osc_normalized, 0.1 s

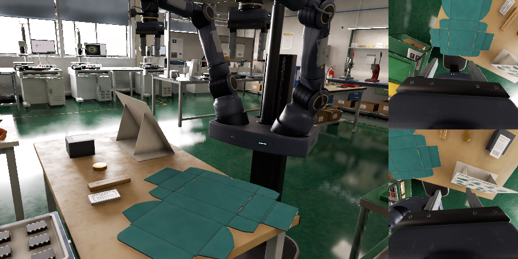R 393 -376 1272, -1 0 -100, 0 -100 0, 62. L 493 83 1283, 0 0 -100, 0 -100 0, 76. Base. Camera 1268 408 1290, -81 -52 -28, -55 84 4

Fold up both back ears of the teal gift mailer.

[0.097, 0.097, -0.051, -0.008, 0.001, -0.002, 0.48, 0.050, 0.096, -0.090, 0.001, -0.005, -0.003, 0.21, 0.000, 0.000, 0.000]
